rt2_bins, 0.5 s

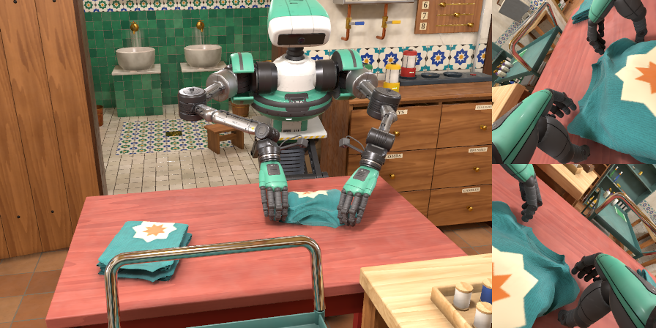R 666 -166 26, 1 0 -100, 100 1 1, 66, tips 15 6 124, 21 87 125, 4 87 125, -12 88 122, -27 89 109. L 721 30 26, 0 0 -100, -67 75 0, 66, tips 15 -7 124, 21 -87 125, 4 -88 126, -13 -88 122, -27 -87 110. Base. Camera 1876 -392 644, -93 10 -36, 12 99 -1

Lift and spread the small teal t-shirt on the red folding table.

0 129 129 121 128 128 128 88 128 130 128 128 126 128 128 127 128 128 127 128 128 127 128 128 127 122 128 128 128 89 128 130 128 127 128 128 128 129 128 128 129 128 128 129 128 128 128 128
